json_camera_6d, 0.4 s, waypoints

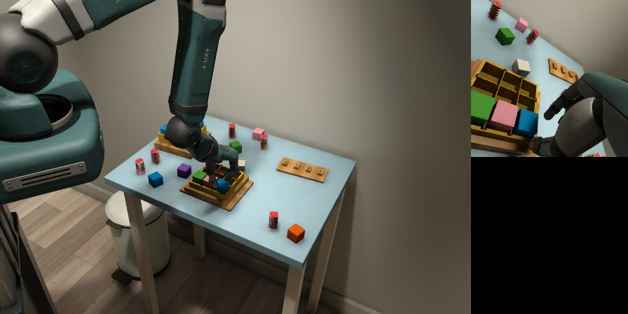R -33 61 1042, -1 80 60, 79 -37 50, 17, tips 15 24 124, 15 69 125, 7 43 74. Base. Camera 743, 2 -81 -59
{"arm": {"position": [-0.033, 0.061, 1.042], "rotation": [-0.617, -0.477, 0.626, 0.787, -0.368, 0.495], "gripper": 0.017, "thumb": [0.015, 0.024, 0.124], "index": [0.015, 0.069, 0.125], "middle": [0.007, 0.043, 0.074]}, "base": [0.000, 0.000, 0.000]}

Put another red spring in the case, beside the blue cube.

{"arm": {"position": [0.048, 0.096, 0.988], "rotation": [-0.233, -0.679, 0.696, 0.972, -0.136, 0.192], "gripper": 0.017, "thumb": [0.015, 0.024, 0.124], "index": [0.015, 0.070, 0.125], "middle": [0.007, 0.043, 0.074]}, "base": [0.000, 0.000, 0.000]}
